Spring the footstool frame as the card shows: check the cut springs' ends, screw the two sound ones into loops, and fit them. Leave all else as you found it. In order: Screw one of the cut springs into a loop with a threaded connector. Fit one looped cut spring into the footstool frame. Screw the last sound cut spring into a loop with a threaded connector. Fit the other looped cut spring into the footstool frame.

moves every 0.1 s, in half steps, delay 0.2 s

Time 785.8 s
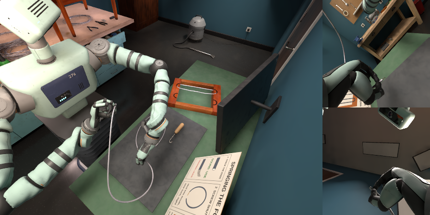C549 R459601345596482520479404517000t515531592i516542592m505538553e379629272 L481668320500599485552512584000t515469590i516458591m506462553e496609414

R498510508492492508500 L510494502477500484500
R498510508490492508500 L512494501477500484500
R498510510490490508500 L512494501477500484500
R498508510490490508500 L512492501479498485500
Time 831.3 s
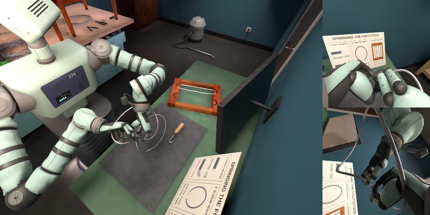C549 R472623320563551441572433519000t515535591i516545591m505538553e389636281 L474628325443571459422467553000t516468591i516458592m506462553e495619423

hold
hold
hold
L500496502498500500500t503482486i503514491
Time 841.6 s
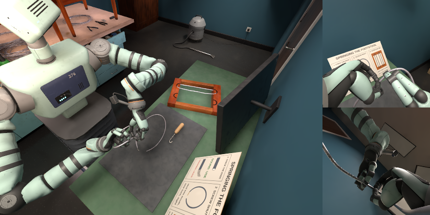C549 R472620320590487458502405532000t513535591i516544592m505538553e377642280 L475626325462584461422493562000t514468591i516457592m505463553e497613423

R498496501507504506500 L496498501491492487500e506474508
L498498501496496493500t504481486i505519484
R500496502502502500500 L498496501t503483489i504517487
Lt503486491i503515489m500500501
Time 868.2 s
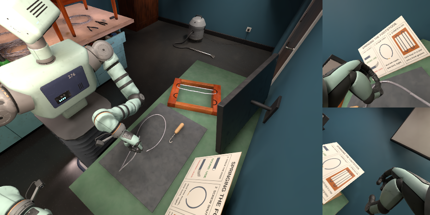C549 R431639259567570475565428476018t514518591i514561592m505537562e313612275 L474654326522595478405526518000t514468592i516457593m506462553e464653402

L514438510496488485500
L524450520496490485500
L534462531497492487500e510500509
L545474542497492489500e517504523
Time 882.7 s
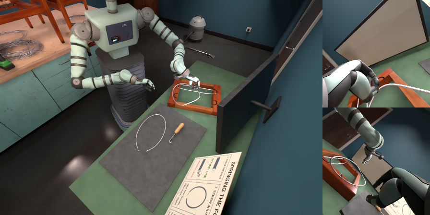C549 R486673448562576480572435477012t513522604i513556605m506537562e369654442 L558671442523592468408531523000t510458585i518469583m506462553e532639537

R537524542501492502500 L506540499502500507500t504506505i498489508m500500501e494502492
R534522539502494500500 L506536501501500506500m500501504
R519512525500496500500 L502520500m500501506
R504502509 Lm500501506
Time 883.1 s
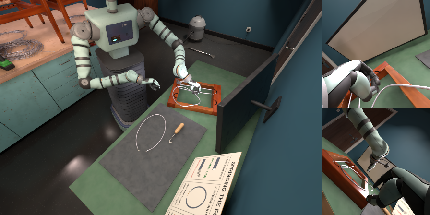C549 R495680457562576484574435480012t513522604i513556605m506537562e378659447 L561682441517593469406525524000t510460588i517465588m506462553e531640536

Lt504504502i499494502m500500505
Li500494503
Lt504505502i500494503m500500502
Li500494503
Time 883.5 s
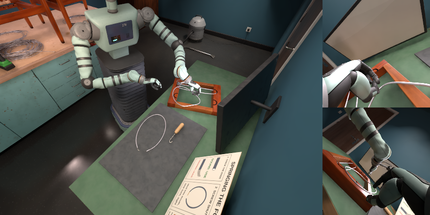C549 R496681459562576484574436481012t513522604i513556605m506537562e380660449 L561683441517594469406525524000t510460588i517462589m506463560e530640535

L500496502t503505502i500493503m500500501
R498498500 Lt503505502i501493503
Lt503506502
Lt502505502
Li501495502
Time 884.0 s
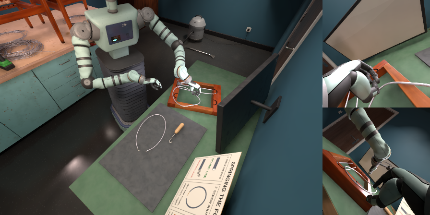C549 R496681459562576484574436481012t513522604i513556605m506537562e380660449 L561683441517594469406525524000t510461588i517461589m506463562e530640535

Lt502501500i501499500m500500498
Lt501500501i500500501
Lt501506507i498493509
Lt500521515i497477515m500500501
Lt499538514i497460512
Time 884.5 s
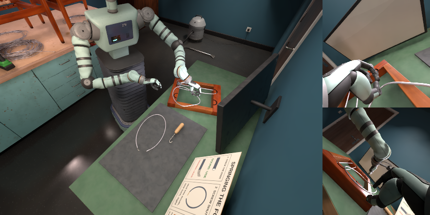C549 R496681459562576484574436481012t513522604i513556605m506537562e380660449 L561683441517594469406525524000t512465589i519456591m506463561e530640535

Lt497538507i497464504m500500502
Lt500525500i497479498
Lt501513497i498491497
hold
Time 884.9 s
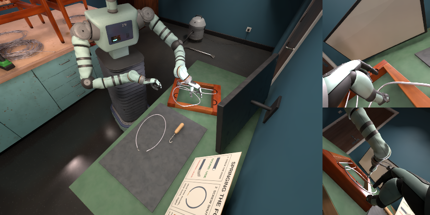C549 R496681459562576484574436481012t513522604i513556605m506537562e380660449 L561683441517594469406525524044t511498606i515419607m506463562e530640535

Lt501502499i499499499
Lt501501500
hold
Li500497499
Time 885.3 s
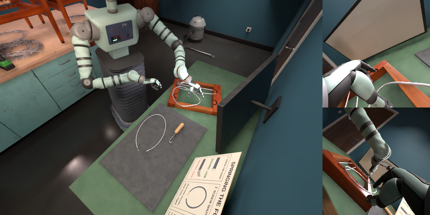C549 R496681459562576484574436481012t513522604i513556605m506537562e380660449 L561683441517594469406525524060t512510603i513413604m506463562e530640535

hold
R506498501501500504500t500495500i500505500
R532504506504502515500
R555508509508504527500e584472483
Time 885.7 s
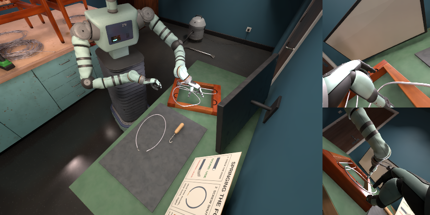C549 R496681459562576484574436481012t513522604i513556605m506537562e380660449 L561683441517594469406525524060t513511603i513413605m506463562e530640535

R563510511509504531500t500494500i500506500e595464488
R561510513507504529500e591464499
R549510510505504522500e575470506
R540512506504502517500
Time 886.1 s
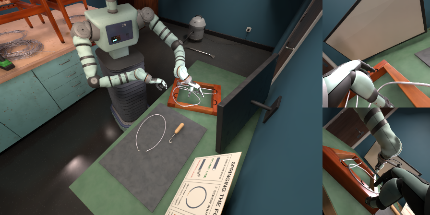C549 R506684461548587487584450477020t513517604i513562605m506537562e396655447 L561684441517594469406525524061t513511603i513412604m506463562e530640535

R538512503504502515500
R534514502505502514500
R522520503504502509500
R508522502501500504500
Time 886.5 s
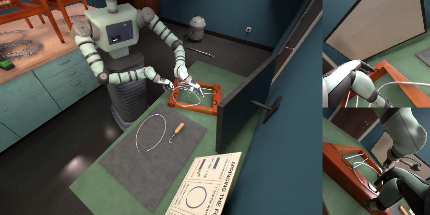C549 R517688462534593489589464473025t513513604i513565605m506537562e410649449 L561683441517594469406525524061t513511603i513412604m506463562e530640536

R498518500500500502500
R494510501t500503500i500497500
R491502502t500507500i500494500
R490498500t500501500i500500501
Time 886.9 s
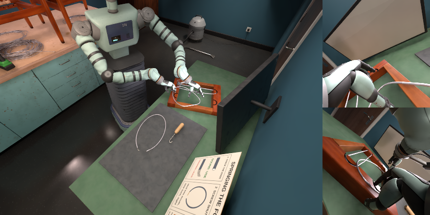C549 R520693463529595491591469472025t513513604i513565605m506537562e415649452 L561683441517594469406525524061t513511603i513412604m506463562e530640536

R490496500t500503500i500497500
R490496500t501509498i501490498m500500499
R490496500t502523494i503476493m500500497
R490496498t502525492i503475492
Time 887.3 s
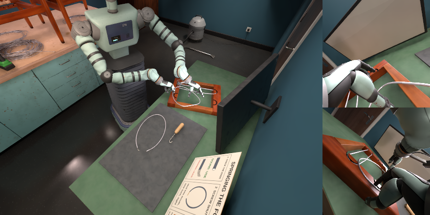C549 R518694463529595491591469472021t513517604i513563606m506537562e413649451 L561683441517594469406525524061t513511603i513412604m506463562e530640536

R488498497t504531486i505470485m500500497
R490498498t504528484i505473483m500500497
Rt504528484i506473483
Rt504528483i506472482m500500497
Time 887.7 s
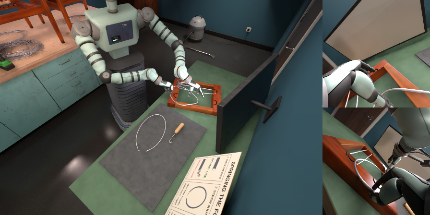C549 R517693462530595491591469472000t514533601i514547602m506537559e412650451 L561683441517593469406525524061t513511603i513412604m506463562e530640536

Rt504529482i506470481
Rt505530481m500500498
Ri507469480m500500498
Rt505532480i507468478m500500498
Rm500501498
Rt505533479i508468477
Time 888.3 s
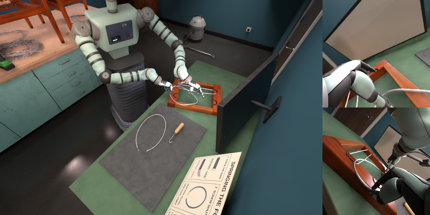C549 R516693462530595491591469472000t514534602i514546603m506537555e411650450 L561683441517593469406525524061t513511603i513412604m506463562e530640535

Ri508467477
hold
Rt505533478
Rt505534478i508467476
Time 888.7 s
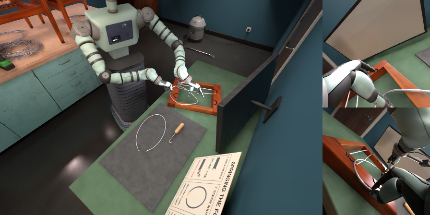C549 R516693462530595491591469472000t514534602i514546604m506538553e411650450 L561683441517593469406525524061t513511603i513412604m506463562e530640535

hold
Rt505533479i508468477
R496498499t503522489i505477487m500499502
R496496499t500504499i501495498m500497505
Rt499493502i499506501m499500506
R494498501t499491502i499507501m500500505
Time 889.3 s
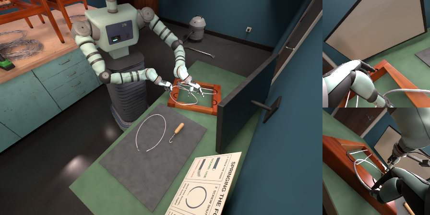C549 R516693462530595491591469472000t514534603i514546604m506538553e411650450 L561683441517594469406525524061t513511603i513412604m506463562e530640535

R489498502t499490501i499507501m500500503
R487498503t500495501i500503501m500500502
R487498503t500499500m500500502
R489500503i500499500
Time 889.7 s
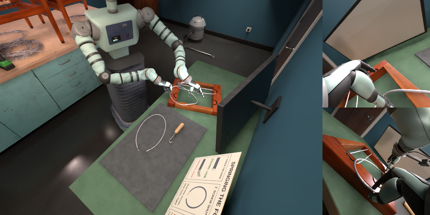C549 R515693462529595491591469472005t513527605i513552605m506537559e410650450 L561683441517594469406525524061t513511603i513412604m506463562e530640535

R491502504m500500502
R491502502t500501500
R494502501i500496499
hold
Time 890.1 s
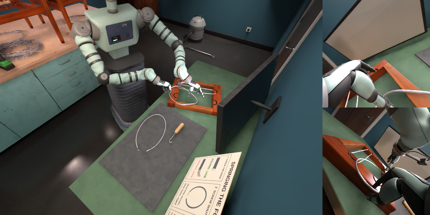C549 R513693463530595491591469472008t513525605i513556606m506536561e409651450 L561683441517594469406525524061t513511603i513412604m506463562e530640536

Ri500494499
Ri501494498
Ri501493498
Ri501492498
Ri500499500
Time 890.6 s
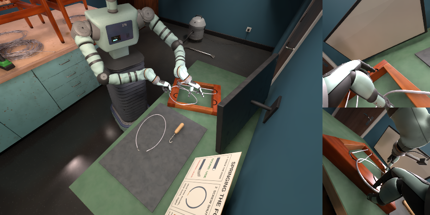C549 R513693463530595491591469472008t513526605i512556606m506536562e408651450 L561683441517593469406525524061t513511603i513412604m506463562e530640535

Ri500502501
Rt500501500
Rt500506500i500497501
hold
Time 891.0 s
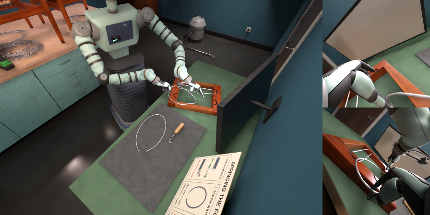C549 R513694463529595491591469472005t513526605i513550605m506536562e408651450 L561683441517594469406525524061t513511603i513412604m506463562e530640535

Rt500506500i500494500
Rt500506500i501493500
Rt500505500i501493499
Rt500507500i501493499
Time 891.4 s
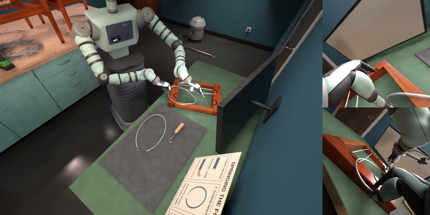C549 R513694463529595491591469472000t513531605i513548606m506536562e408651450 L561683441517594469406525524061t513511603i513412604m506463562e530640536

Rt500508499i501492498
Rt500509498
Rt502527489i505475488m500500498
Rt505541478i508463476m500500497
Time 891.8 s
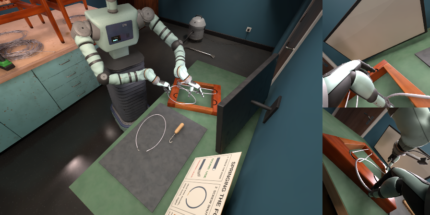C549 R513694463529595491591469472000t513533606i514546606m505536562e408651450 L561683441517594469406525524061t513511603i513412604m506463562e530640536

Rt507548469i511457466
Ri511458467m500500497
Rm500500497
hold
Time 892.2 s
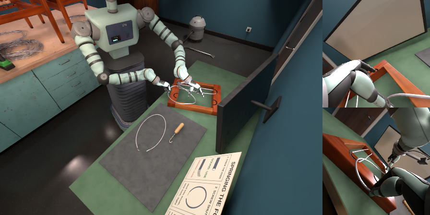C549 R513694463529595491591469472000t513535606i514545606m506537559e408651450 L561683441517594469406525524061t513511603i513412604m506463562e530640536

Rm500500497
hold
Rm500500498
Rm500500498
hold
Rt506539476i509463474m500500499
R496496501t503525489i505476488m500500504
Rt500502498i500497498m500501506
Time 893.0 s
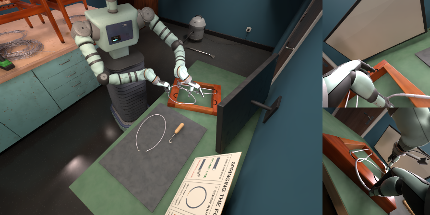C549 R513694463529595491591469472000t513535606i514545606m506537554e408651450 L561683441517594469406525524061t513511603i513412604m506463562e530640536

R493496502t500492498i499508499m500501507
Rt500491497i499509498m500500505
Rt500490497i499509498
R498498500t500495500i500505500
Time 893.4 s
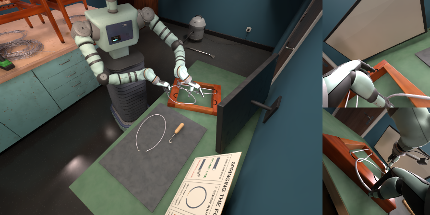C549 R512694463529595491591469472000t513532605i513547606m506537559e408652450 L561683441517594469406525524061t513511603i513412604m506463562e530640536

Rt500499501i500501501
Ri500499501
hold
Rt500502500i500498500
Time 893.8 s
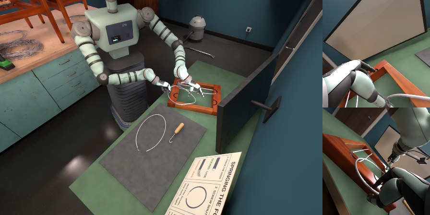C549 R512694463529595491591469472009t513524604i513555605m506537562e408652450 L561683441517594469406525524061t513511603i513412604m506463562e530640536

R498498501t501507499i501494499
Rt500501500i499500500
R498498500t500503500i500497500
R498498500t499502501i500497501
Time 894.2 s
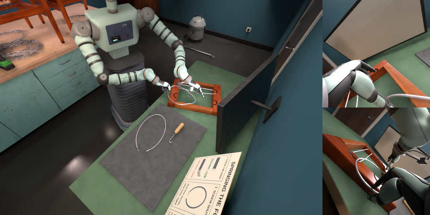C549 R512694463529595491591469472003t513528604i513551605m506537562e408652450 L561683441517594469406525524061t513511603i513412604m506463562e530640536

hold
Rt500504500i501495500
Rt500506500i501494500
Rt500506500i501494500
Rt500506500i501493499
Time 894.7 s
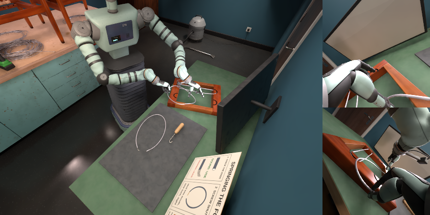C549 R512694463529595491591469472000t513531605i513548606m506537562e408652450 L561683441517594469406525524061t513511603i513412604m506463562e530640536

Rt500508499i501492498
Rt500512497i501490497
Rt503527488i505474488m500500498
Rt506540475i509461474m500500497
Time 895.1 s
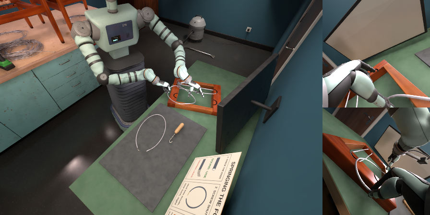C549 R512694463529595491591469472000t513533606i514546606m506537562e408652450 L561683441517594469406525524061t513511603i513412604m506463562e530640536

Rt507545469i511457467
Ri510458468m500500497
Rm500500497
hold
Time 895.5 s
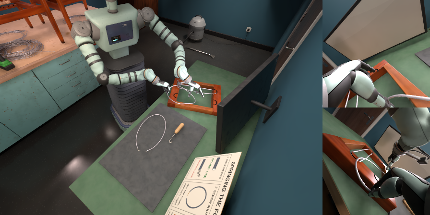C549 R512694463529595491591469472000t512533606i514545606m506537560e408652450 L561683441517594469406525524061t513511603i513412604m506463562e530640536

Rm500500497
hold
Rm500500498
Rt507542472i510460470
R496494501t504528485i506473484m500500502e501494494
R493494502t501504496i501496496m500500505e499494494
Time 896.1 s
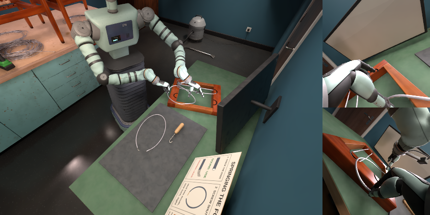C549 R512694463529595491591469472000t513534606i514545606m506537555e408652450 L561683441517594469406525524061t513511603i513412604m506463562e530640536

Rt500492499i499508499m500500507
Rt500491499i499508499
R498502501t500490500i499508500m500500502
R498504501t500495500i500504500m500500501
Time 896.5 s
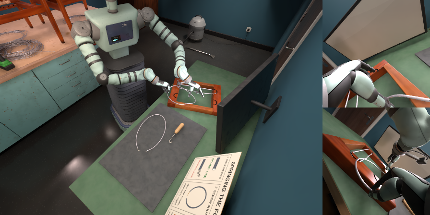C549 R512694463529595491591469472000t513533604i513548605m506537559e407651449 L561683441517594469406525524061t513511603i513412604m506463562e530640535

R498504500t500499500i500501500
R498504500i500499500
hold
hold
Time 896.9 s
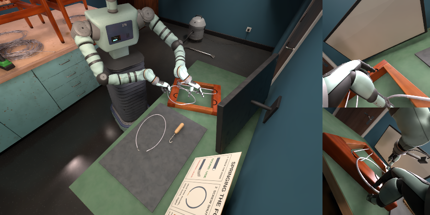C549 R512695463529595491591469472009t513524604i513555605m506537562e407652450 L561683441517594469406525524061t513511603i513412604m506463562e530640536

Rt500501500
Rt500504500i500496500
hold
Rt500504500i500496500
Rt500504500i501496500
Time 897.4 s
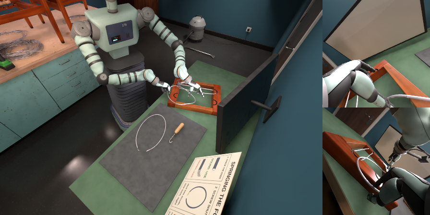C549 R512695463529595491591469472006t513526604i513552605m506537562e407652450 L561683441517594469406525524061t513511603i513412604m506463562e530640536

Rt500504500i501496500
Rt500504500i501495500
Rt500504500i500495500
Rt500504500i500495500
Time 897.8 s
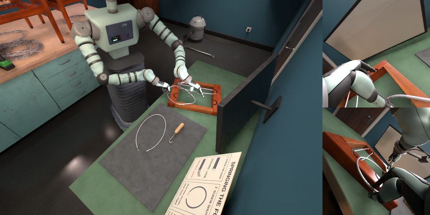C549 R512695463529595491591469472000t513531604i514548605m506537562e407652450 L561683441517594469406525524061t513511603i513412604m506463562e530640536

Rt500505500i501494499
Rt500506500i501493498
Rt500508499i501495498
Rt501515494i503484494
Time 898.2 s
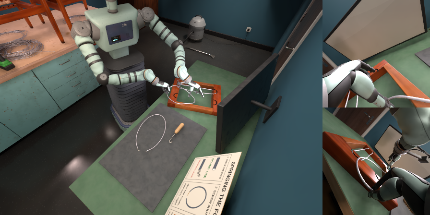C549 R512695463529595491591469472000t513532605i514546606m506537562e407652450 L561683441517594469406525524061t513511603i513412604m506463562e530640536

Rt503530484i506469483m500500498
Rt506541471i510459469m500500497
Ri510458468
Rm500500497
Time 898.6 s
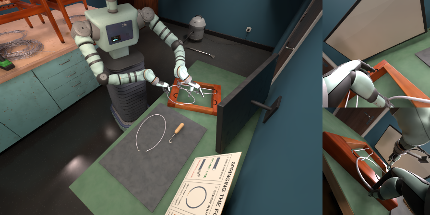C549 R512695463529595491591469472000t513534605i514544606m506537561e407652450 L561683441517594469406525524061t513511603i513412604m506463562e530640536

Rm500500497
Rt507540472
Rm500500497
hold
Rm500500498 Lt500498501i500502501
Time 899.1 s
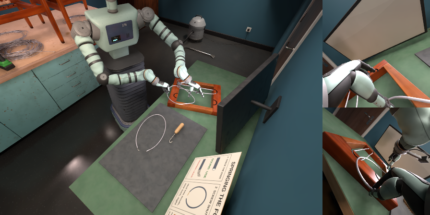C549 R512695463529595491591469472000t513535605i514544606m506537556e407652450 L561683441517594469406525524061t513511603i513412604m506463562e530640536

Rm500500498 L496496501505510497500t500495502i500505502
L491498502510524492500t500499500i500501500
Rm500501498 L491498502511530488500t500496501i500503501
L491498502511530488500t500489502i500510502m500500499
L491496502511530488500t500498501i500499500m499500500
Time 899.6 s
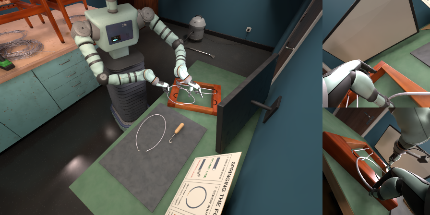C549 R512695463529595491591469472000t513535605i514544606m506537554e407652450 L560684442517594471411527536055t513508604i513417606m506463562e532639537

L491496502511530488500t500496500i500501499
L493498502511530488500i500498498m500500501
L491498502511530488500t500497499i500502499e517474504
L491496502513530489500t500498499i500505499e516472502
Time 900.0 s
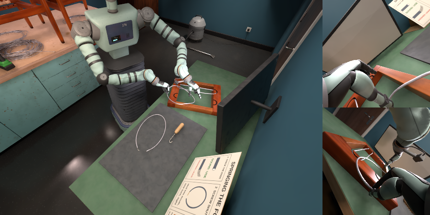C549 R512695463529595491591469472000t513535605i514544606m506538552e407652450 L559684442520595476424531558048t513502605i513420606m505463562e535636540

L491496502513530489500t500497499i500503499
L491496502511530488500t500495500i500504500
Ri510459468 L491498502511530490500t500495500i500505500
L491498502511532490500t500494500i500505500
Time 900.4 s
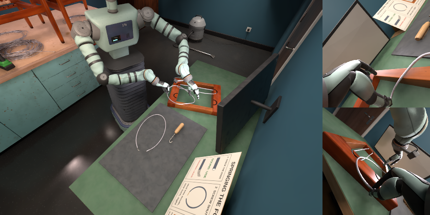C549 R512695463529595491591469472000t513535605i514544606m506538552e407652450 L558684442524595480443531576042t513498604i513424605m505463563e538631541

L491498502513530489500i500505500
L491496502513530489500t500496500i500505500
L491496502511530488500t500495500i500505500
L491498502511530488500i500505500
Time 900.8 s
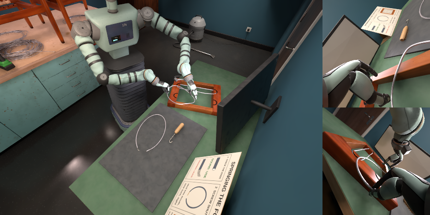C549 R512695463529595491591469472000t513535605i514544606m506538552e407652450 L557685443527595482465527590033t513493604i513430605m505463563e540626542

L491498504511530488500t500494500i500505500
L489496502511530488500t500496500i500505500
L489498502513530489500t500495500i500505500
L491498504513530491500t500496500i500505500e505458481
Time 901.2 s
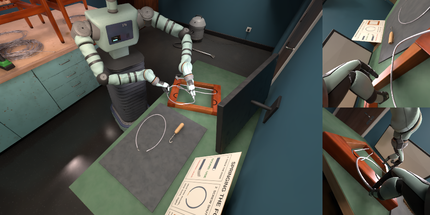C549 R512695463529595491591469472000t513535605i514544606m506538552e407652450 L555685443532593483490521597025t513487604i513436605m505463563e542621542

L491498504513530491500t500495500i500505500e502456476
L491498502513530489500t500491500i500505500e498458473
L489498502511530488500t500495500i500505500e497456468
L489498503513530489500t500492500i500505500e494454466
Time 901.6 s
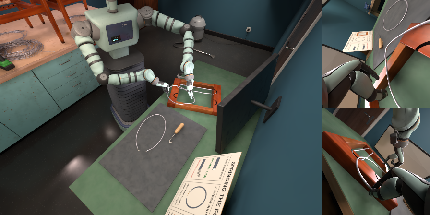C549 R512695463529595491591469472000t513535605i514544606m506538552e407652450 L554685443536592484515511598017t513482604i513442605m505463563e543613538

L489498503513530489500t500496500i500505500e489450462
L493496502508520492500i500504500e488460466
hold
Ri510459468 L495496503t501489497i502512496m500500498
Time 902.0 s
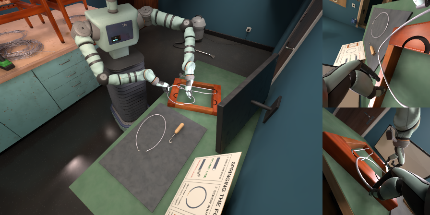C549 R512695463529595491591469472000t513535605i514545606m506538552e407652450 L553686444541590483537501593007t513475604i513448606m505463563e542603532

Lt500498500i500501500m499500500
Lt500493498i501507498m500500499
Lt499503501i499494501m500500501
L494496501i499496501
